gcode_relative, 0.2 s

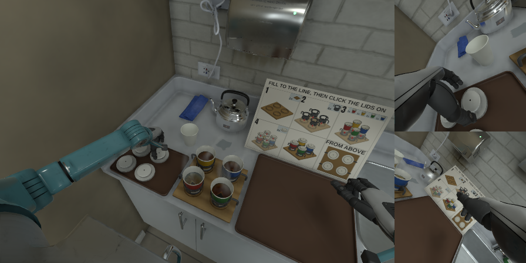R 408 -228 203, 25 5 -97, 95 20 26, 0, tips 65 95 80, 23 80 105, 4 84 111. L 463 382 60, 1 0 -100, -94 -34 0, 71, tips 15 -4 124, 24 -90 126, 7 -90 125. Base. Head 25 47. Camera 91 34 675, 62 29 -73, 42 -91 0

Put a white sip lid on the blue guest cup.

T2 G91 G1 X0.7 Y0.5 Z-11.3
